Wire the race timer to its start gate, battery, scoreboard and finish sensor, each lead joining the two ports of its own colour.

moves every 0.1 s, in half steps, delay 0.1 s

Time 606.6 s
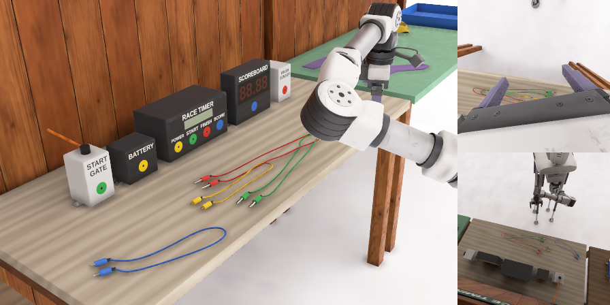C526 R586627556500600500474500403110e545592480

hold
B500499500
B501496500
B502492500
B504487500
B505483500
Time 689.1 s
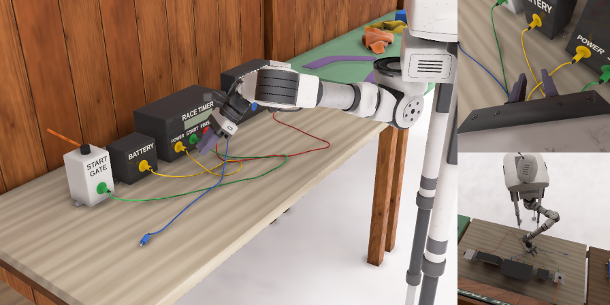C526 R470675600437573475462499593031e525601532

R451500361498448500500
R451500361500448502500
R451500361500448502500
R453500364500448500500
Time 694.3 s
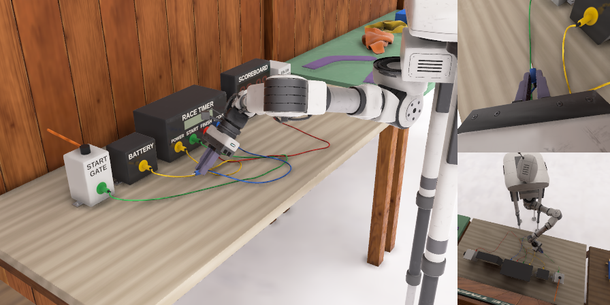C526 R477681592439573468454500589012e526602529

R561500629500530498500e464506576
R561500629500530500500e464506583
R563500629500532500500
R563498629500532500500
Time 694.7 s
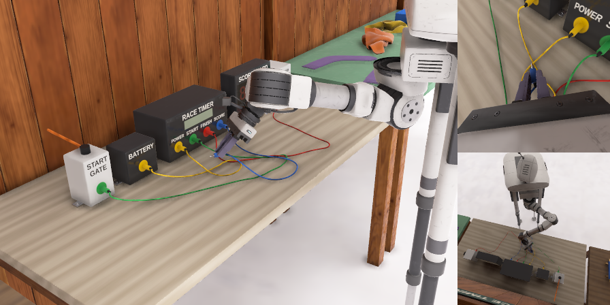C526 R488681615434573480471500596012e521603541

R563498629500532500500
R563500629500532500500
R563500629500532500500e487510601
R563498629502532498500e495506601
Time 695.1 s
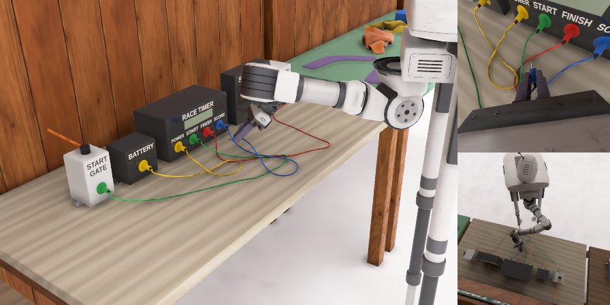C526 R501680642432573495494501600012e516606561

R563498629502532498500
R565500630500532500500
R565500630500532500500
R563498629502532500500
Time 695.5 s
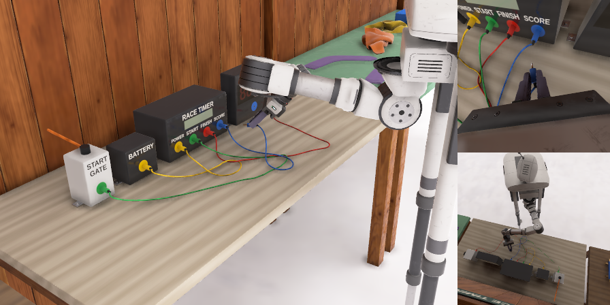C526 R516680671433573512519501598012e517609588

R561498627502532500500
R558500622500532500500e525508585
R548502614500532500500e526508573
R525506595502534500500e516508542
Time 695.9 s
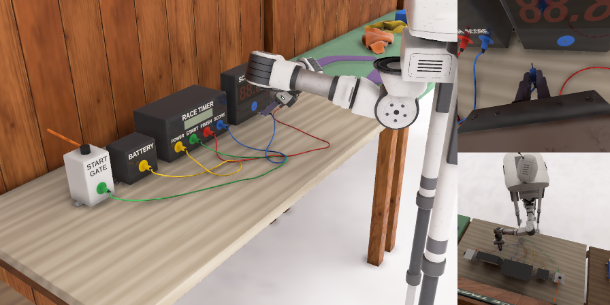C526 R528680696437573527540501592012e522611606

R505512575502536500500
R488516549500534500500
R480516528500526500500
R483510511500514500500
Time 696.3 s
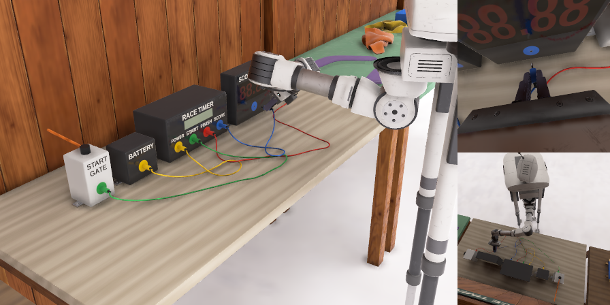C526 R527683708445573540559501580012e522613607

R493502503
hold
hold
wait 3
R491502506500502500500
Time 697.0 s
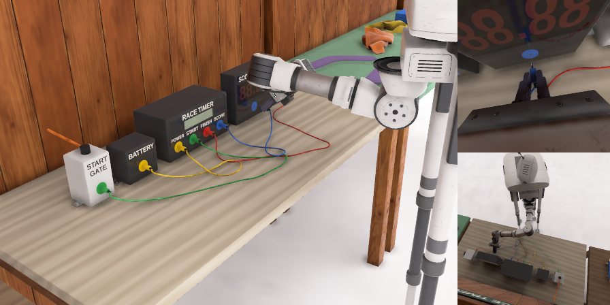C526 R526683708446573541561501579012e522613606

R481502512
R476502516
R479500514
R483500513502502500500
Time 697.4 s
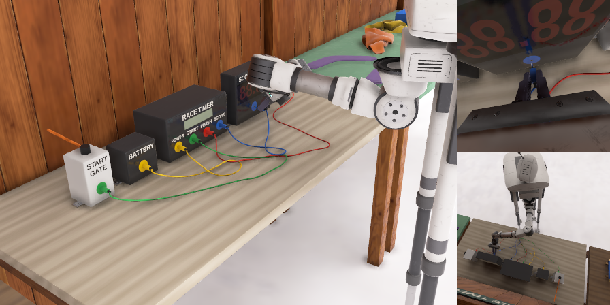C526 R522684711446573542562501579012e522614607

R486500509
R489500506500500500500
hold
hold
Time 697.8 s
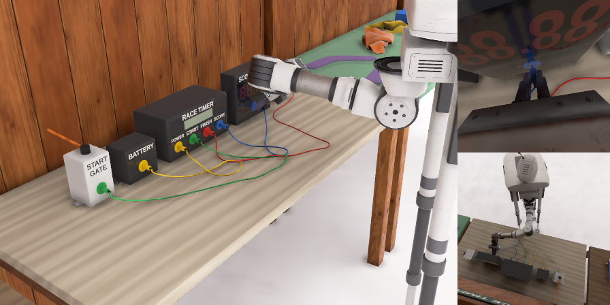C526 R521684712447573543563500578012e522615607

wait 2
R489500506
R481500512
R474500515
R472500519
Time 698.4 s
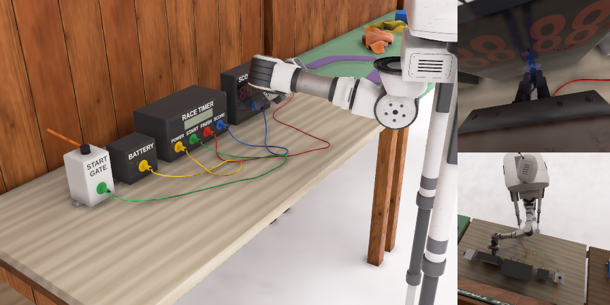C526 R520684713447574542562500578012e522615607

R474500515
hold
R477500514
hold
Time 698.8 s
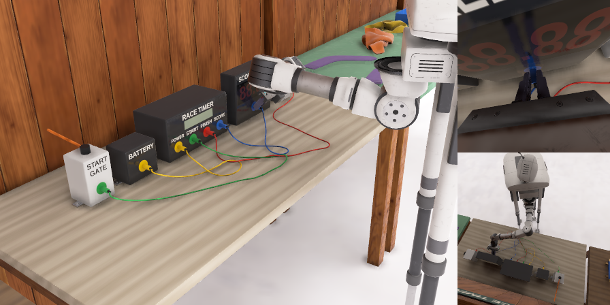C526 R519684714448575541562501578012e522615608

hold
hold
R479500514
R479500514
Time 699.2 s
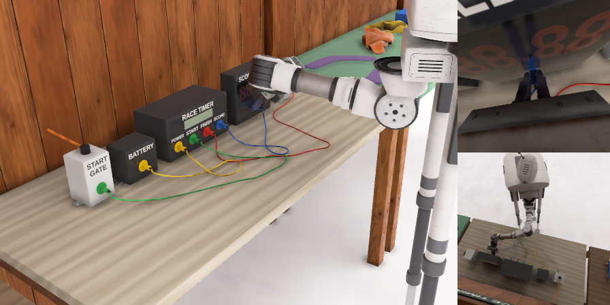C526 R519684714448575541562500578012e522615608

R479500512
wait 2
R477500514
R474500517
hold
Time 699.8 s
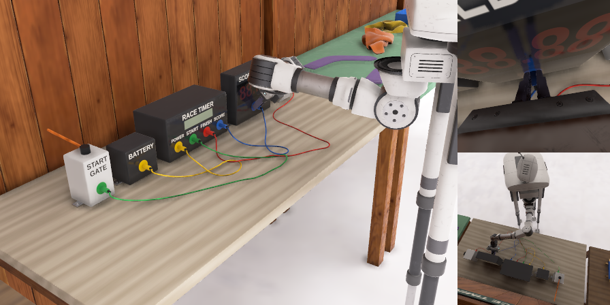C526 R519684714448575541562500579012e522616608

R472500517
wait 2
R480500510
R487500505
R494500501
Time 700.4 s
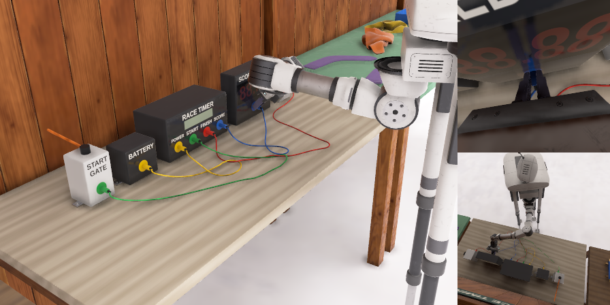C526 R519684714448575541562500578012e522615608

R498500498e499494496
R500498498
hold
hold
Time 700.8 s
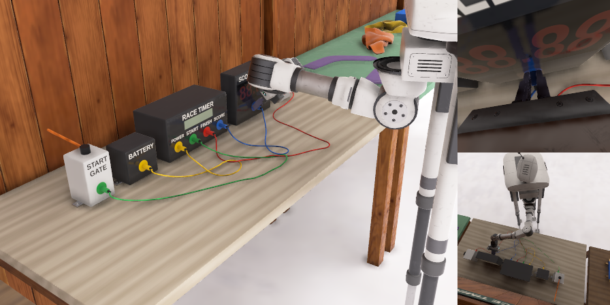C526 R519684714447573542562500578012e522615608

R498500498500500500518
R496500499
hold
hold
hold
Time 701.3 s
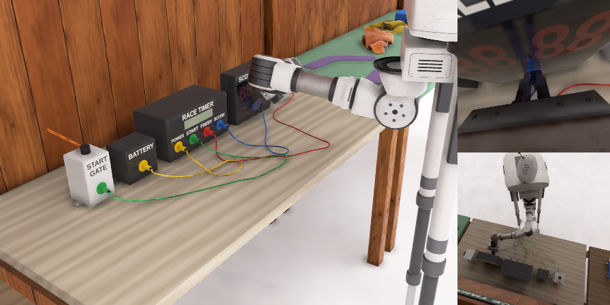C526 R519684714447574543563500578025e522615607

hold
hold
hold
R506490493
R518476483
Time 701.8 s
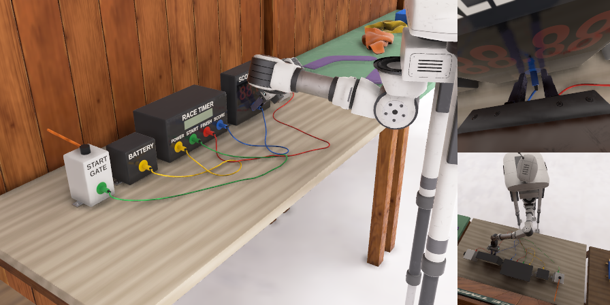C526 R519683714447573542562500578030e522614607

R536456473
R548440465
R558428455
R565418450
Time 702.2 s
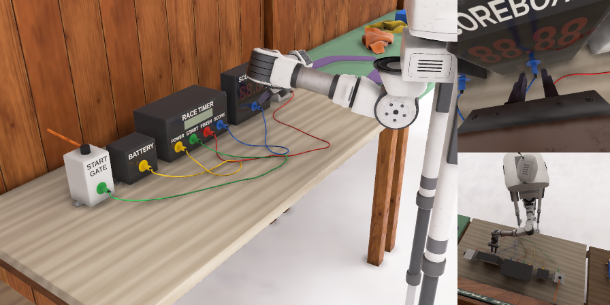C526 R526674708447573543562500578030e521609604

R563422452e509442477
R553434460e510452484
R539454471e500486488
R524470483e493512493
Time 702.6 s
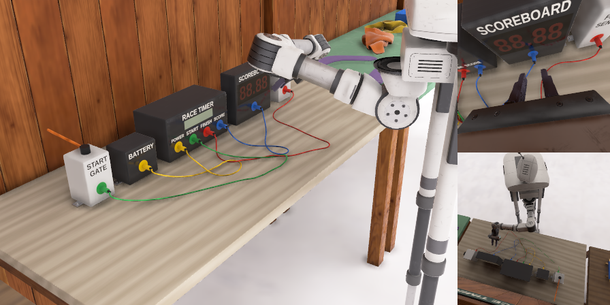C526 R538658699447573543563500578030e522598599

R512488492e494518499
hold
R500500500
hold
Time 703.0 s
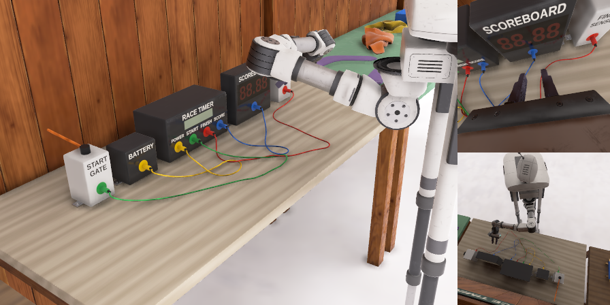C526 R540656697447573542562500578030e522601598

hold
hold
hold
hold
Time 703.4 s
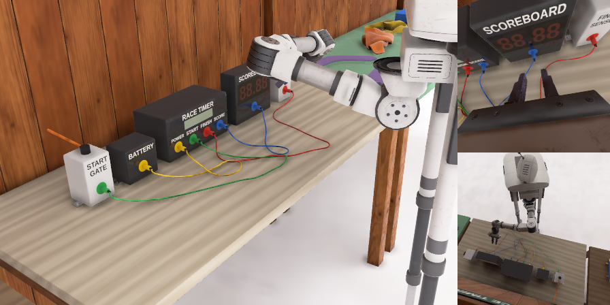C526 R540656697447573542562500578030e522601598

hold
hold
hold
hold
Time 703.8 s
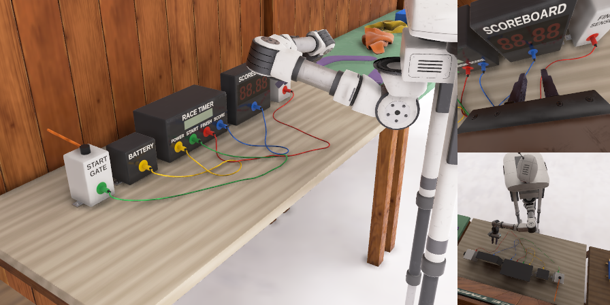C526 R540656697447573542562500578030e522601598

done
